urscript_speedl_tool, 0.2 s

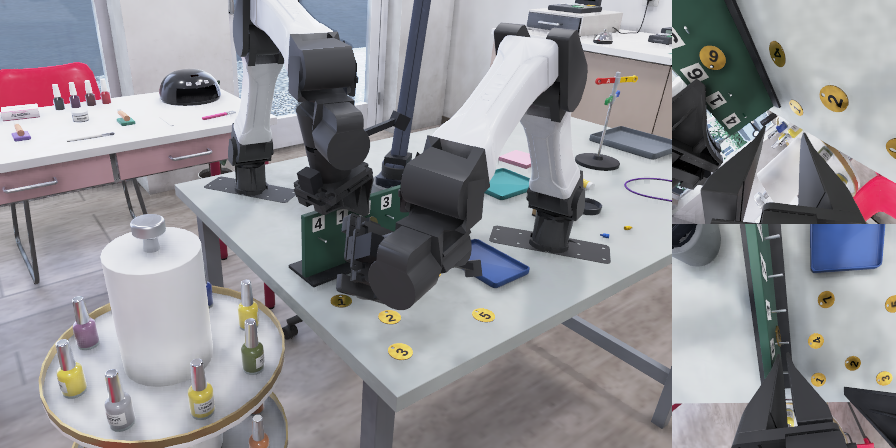R 46 369 775, 19 97 17, 68 0 -74, 8. L 47 415 644, -61 56 56, -9 66 -75, 46. Camera 474, 1 46 89, 100 -1 0

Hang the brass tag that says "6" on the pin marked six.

speedl(in_tool([0.005, -0.003, -0.099, -0.20, -0.03, -0.09]), a=5) # right
rq_move(228) # right
speedl(in_tool([0.000, 0.000, 0.000, 0.00, 0.00, 0.00]), a=5) # left
rq_move(100) # left
